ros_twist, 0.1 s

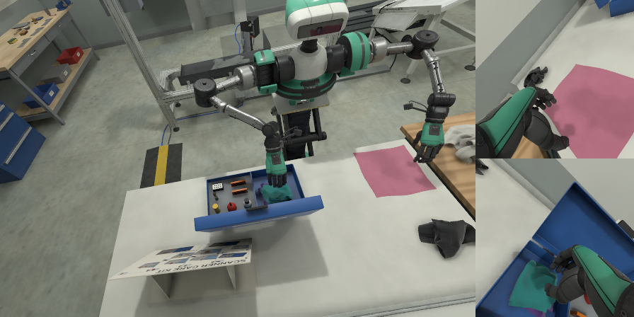R 495 -240 992, 0 -1 -100, 100 -1 1, 30, tips 15 24 124, 21 69 126, 4 69 125, -12 70 121, -27 72 109. L 462 360 953, 1 -1 -100, -91 41 -1, 72, tips 15 -3 125, 21 -90 126, 4 -90 125, -12 -91 122, -27 -89 109. Base. Camera 974 -364 1781, -62 -4 -78, 12 98 -14

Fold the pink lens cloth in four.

right_twist: {linear: {x: -0.003, y: 0.078, z: -0.001}, angular: {x: 0.00, y: 0.01, z: 0.08}}
right_gripper: {position: 0.034}
right_thumb: {thumb_x: -0.001, thumb_y: -0.032, thumb_z: 0.004}
right_index: {index_x: 0.006, index_y: 0.022, index_z: 0.008}
right_middle: {middle_x: 0.004, middle_y: 0.028, middle_z: 0.000}
right_ring: {ring_x: 0.000, ring_y: 0.029, ring_z: 0.000}
right_little: {little_x: -0.003, little_y: 0.029, little_z: 0.001}
left_twist: {linear: {x: -0.001, y: 0.001, z: -0.015}, angular: {x: 0.00, y: 0.00, z: 0.00}}
left_gripper: {position: 0.071}
left_thumb: {thumb_x: 0.003, thumb_y: -0.013, thumb_z: 0.000}
left_index: {index_x: 0.000, index_y: 0.012, index_z: 0.000}
left_middle: {middle_x: 0.000, middle_y: 0.012, middle_z: 0.000}
left_ring: {ring_x: 0.000, ring_y: 0.012, ring_z: 0.000}
left_little: {little_x: 0.000, little_y: 0.000, little_z: 0.000}
cmd_vel: {linear: {x: 0.000, y: 0.000}, angular: {z: 0.00}}
